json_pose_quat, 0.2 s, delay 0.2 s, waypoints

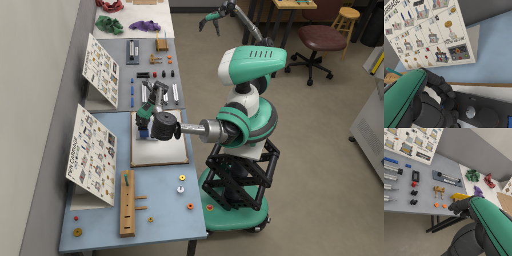R 404 -459 328, -1 1 -100, 100 0 -1, 96, tips 15 -12 123, 21 106 124, 4 106 125, -13 107 122, -28 104 102. L 510 186 96, 1 -1 -100, -40 -92 0, 21, tips 15 -28 125, 24 -64 126, 6 -65 125, -10 -40 66, -21 -39 60. Base. Camera -90 1158 1286, 22 -64 -73, -92 -38 6
{"right": {"position": [0.404, -0.459, 0.328], "rotation": [0.004, -0.707, -0.707, 0.000], "gripper": 0.096, "thumb": [0.015, -0.012, 0.123], "index": [0.021, 0.106, 0.124], "middle": [0.004, 0.106, 0.125], "ring": [-0.013, 0.107, 0.122], "little": [-0.028, 0.104, 0.102]}, "left": {"position": [0.510, 0.186, 0.096], "rotation": [0.003, 0.979, -0.202, 0.004], "gripper": 0.021, "thumb": [0.015, -0.028, 0.125], "index": [0.024, -0.064, 0.126], "middle": [0.006, -0.065, 0.125], "ring": [-0.010, -0.040, 0.066], "little": [-0.021, -0.039, 0.060]}, "base": [0.000, 0.000, 0.000]}

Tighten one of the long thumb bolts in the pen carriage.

{"right": {"position": [0.404, -0.459, 0.330], "rotation": [0.001, -0.707, -0.707, 0.000]}, "left": {"position": [0.510, 0.187, 0.096], "rotation": [0.002, 0.960, -0.281, 0.001], "gripper": 0.003, "thumb": [0.016, -0.039, 0.122], "index": [0.023, -0.057, 0.124], "middle": [0.006, -0.061, 0.123], "ring": [-0.010, -0.040, 0.063], "little": [-0.020, -0.039, 0.057]}, "base": [0.000, 0.000, -0.001]}
